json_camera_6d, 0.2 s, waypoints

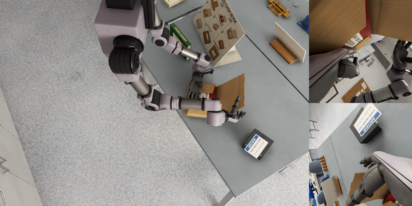R 456 17 1556, 60 -69 42, 38 70 61, 96, tips 16 -12 123, 26 105 124, 5 106 125, -16 106 121, -40 102 103. L 249 -58 1672, -17 36 -92, 9 -92 -38, 39, tips 26 -84 91, 30 -138 103, 5 -137 117, -19 -136 106, -44 -122 85. Base. Camera 1581, -5 -47 -88
{"right": {"position": [0.456, 0.017, 1.556], "rotation": [0.710, 0.206, -0.673, 0.375, 0.699, 0.609], "gripper": 0.096, "thumb": [0.016, -0.012, 0.123], "index": [0.026, 0.105, 0.124], "middle": [0.005, 0.106, 0.125], "ring": [-0.016, 0.106, 0.121], "little": [-0.040, 0.102, 0.103]}, "left": {"position": [0.249, -0.058, 1.672], "rotation": [0.982, 0.142, -0.122, 0.086, -0.921, -0.380], "gripper": 0.039, "thumb": [0.026, -0.084, 0.091], "index": [0.030, -0.138, 0.103], "middle": [0.005, -0.137, 0.117], "ring": [-0.019, -0.136, 0.106], "little": [-0.044, -0.122, 0.085]}, "base": [0.000, 0.000, 0.000]}

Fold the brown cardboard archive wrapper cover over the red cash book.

{"right": {"position": [0.470, 0.027, 1.568], "rotation": [0.729, 0.229, -0.646, 0.342, 0.695, 0.633], "gripper": 0.096, "thumb": [0.015, -0.013, 0.123], "index": [0.026, 0.106, 0.124], "middle": [0.005, 0.107, 0.125], "ring": [-0.016, 0.107, 0.122], "little": [-0.039, 0.100, 0.105]}, "left": {"position": [0.248, -0.059, 1.675], "rotation": [0.982, 0.142, -0.123, 0.085, -0.919, -0.384], "gripper": 0.040, "thumb": [0.026, -0.084, 0.090], "index": [0.030, -0.141, 0.101], "middle": [0.005, -0.138, 0.117], "ring": [-0.019, -0.139, 0.103], "little": [-0.045, -0.122, 0.085]}, "base": [0.000, 0.000, 0.000]}
